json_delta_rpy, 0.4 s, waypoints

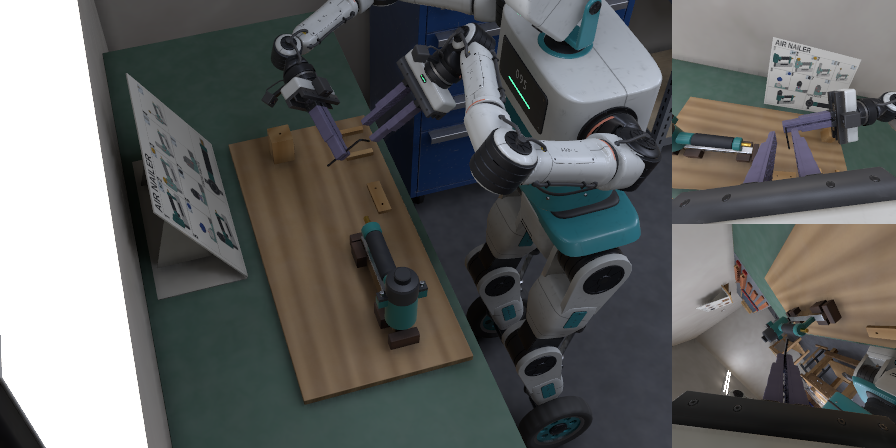R 498 -52 231, -18 93 -32, -66 -36 -66, 3. L 437 -30 300, 69 -13 -71, 15 -94 31, 28. Base. Camera 817 1167 1487, -16 -63 -76, -96 27 -3

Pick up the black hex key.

{"right": {"position": {"x": 3.9, "y": 4.8, "z": 4.4}, "rotation": {"roll": 0.2, "pitch": 2.0, "yaw": -3.0}, "grip": 0.00}, "base": {"forward": -0.2, "left": 0.0, "turn_left": 0.0}}
